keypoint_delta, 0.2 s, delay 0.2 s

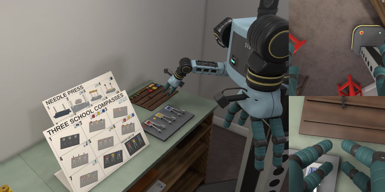R 108 710 1250, -42 87 26, 53 0 84, 11, tips 19 -13 131, 19 14 131, -19 13 131, -19 -14 131. L 209 346 387, 0 100 0, -17 0 99, 112, tips 19 66 131, 19 -66 131, -19 -66 131, -19 66 131. Base. Camera 814, -2 51 86, 100 5 0

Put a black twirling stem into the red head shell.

R484499531500500501500500501t500500500i500500500m500500500r500500500 L500500500 B500500500
